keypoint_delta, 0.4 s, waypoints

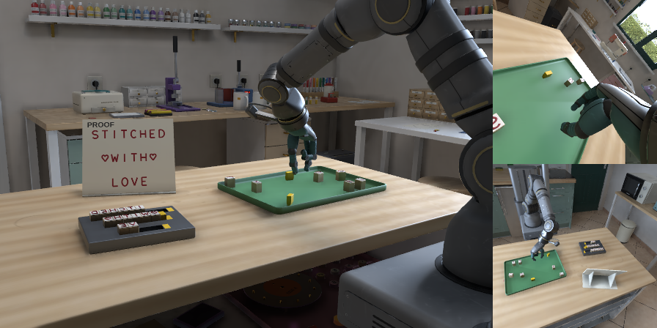R 124 244 1034, -2 100 0, 70 1 71, 16, tips 12 20 104, 13 60 105, 6 36 62. Base. Camera 307, 0 22 97, 100 -1 0

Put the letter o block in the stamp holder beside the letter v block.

R614504608489499512515499486t500501500i500500500m500500500 B500500500
